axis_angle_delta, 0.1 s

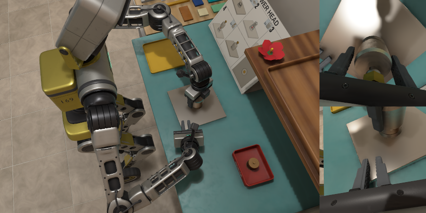R 338 -216 27, 18 83 -53, 98 -22 0, 13. L 412 -133 54, 1 0 -100, 88 47 0, 70. Base. Camera 173 -593 1034, 7 43 -90, 96 -27 -5

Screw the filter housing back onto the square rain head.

right position: 0.0 0.0 -0.3; rotation: -0.85 0.52 0.09 0.5
left position: 0.0 0.0 -0.1; rotation: 0.06 -0.01 1.00 11.5
base: 0.0 0.0 0.0
